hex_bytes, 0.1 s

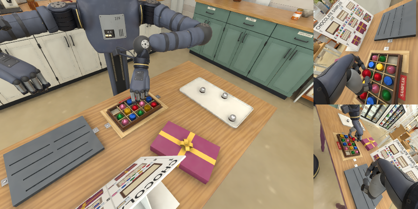R -372 335 364, 0 100 0, 98 0 -19, 0, tips 17 35 107, 18 58 108, 7 43 74, -10 40 66, -21 39 60. L -67 450 457, 0 100 1, 6 -1 100, 13, tips 18 -27 107, 17 -65 108, 7 -45 66, -10 -41 59, -21 -40 53. Base. Camera 515, 3 72 69, 100 -4 0

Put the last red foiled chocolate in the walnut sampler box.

800800800800800800FD680080080080080080080080080080080080080080080091E7C3827800800800E6F800800800800800800800800800800800800800800800800800800
